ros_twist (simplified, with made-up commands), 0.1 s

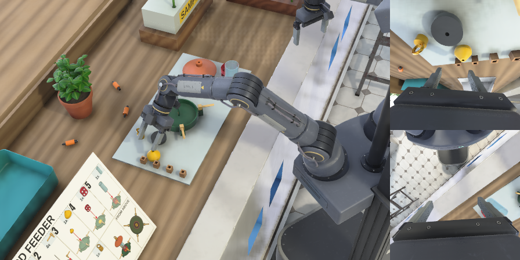R 377 7 1268, 0 0 -100, 0 100 0, 110. L 414 666 1068, -16 60 -79, -96 -26 0, 64. Base. Camera -742 1033 2536, 58 -28 -77, -50 -87 -6

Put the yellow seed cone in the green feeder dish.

right_twist: {linear: {x: 0.000, y: 0.000, z: 0.000}, angular: {x: 0.00, y: 0.00, z: 0.00}}
right_gripper: {position: 0.110}
left_twist: {linear: {x: 0.000, y: -0.001, z: -0.012}, angular: {x: 0.02, y: -0.02, z: -0.07}}
left_gripper: {position: 0.064}
cmd_vel: {linear: {x: 0.000, y: 0.000}, angular: {z: 0.00}}
